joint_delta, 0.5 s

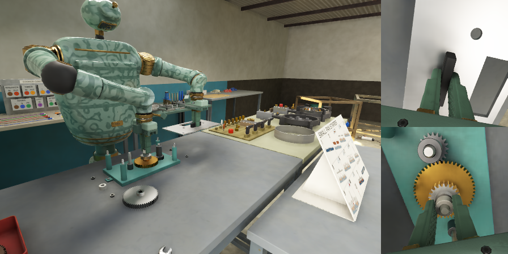R joints 87 11 -107 103 -129 88 -18, 366 1 79, 0 0 -100, 100 -4 0, 22. L joints 66 61 -70 119 111 -111 0, 399 282 143, 0 0 -100, -100 3 0, 11. Torso joints 368. Base. Camera 1049 -484 399, -64 72 -26, 74 67 1

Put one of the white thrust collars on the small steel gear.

R499497495499494499500520 L503500500500505497502489 B500500500
